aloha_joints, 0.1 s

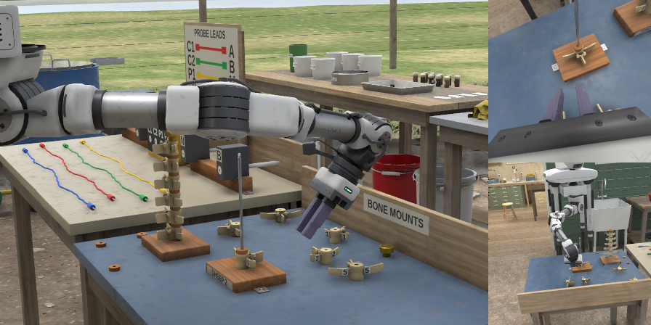R joints 44 91 -108 57 118 -109 29, 744 -149 98, -58 17 -80, 28 96 0, 24. Torso joints 664. Base. Camera -126 -1349 546, 51 83 -21, 85 -53 -3
[0.764, 1.584, -1.877, 0.996, 2.058, -1.898, 0.502, 0.22, 0.664, 0.000, 0.000, 0.000]

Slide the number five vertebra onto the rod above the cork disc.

[0.682, 1.606, -1.920, 0.944, 1.969, -1.911, 0.269, 0.22, 0.663, 0.000, 0.000, 0.000]
